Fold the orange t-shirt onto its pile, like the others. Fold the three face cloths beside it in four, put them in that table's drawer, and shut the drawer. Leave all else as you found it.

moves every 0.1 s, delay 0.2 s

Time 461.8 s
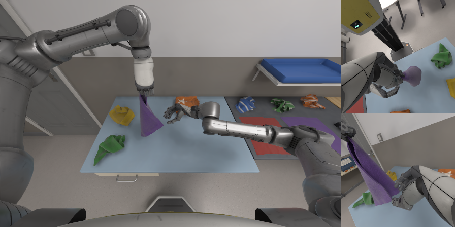C548 R496626345423560477471500596029t515528634i525574635m506574636r489574631e620603290 L474578346492590543484457589000t518452634i527443637m506453633r488449631e398537319 E500548

R485511495500501500500 Lt505462477
R489508497 Lt505462477
R494504497 Lt505462477
R497501498 Lt505462477
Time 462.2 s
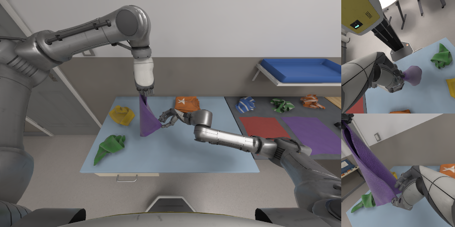C548 R490631343422559479474500596029t515528634i525574635m506574636r489574631e614610288 L474578346492590543484457589000t518452634i527443637m506453633r488449631e398537319 E500548

Lt505462477
Lt505462477
Lt505462477
Lt505462477
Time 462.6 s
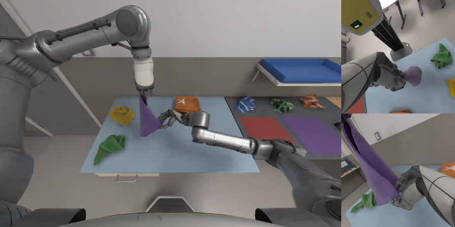C548 R488633343422559479474500597029t515528634i525574635m506574636r489574631e612612288 L474578346492590543484457589000t518452634i527443637m506453633r488449631e398537319 E500548

Lt505462477
Rm500498500r500499500 Lt505462477
Rt501504501i500496501m500494500r500496500 Lt505462477
Lt505462477
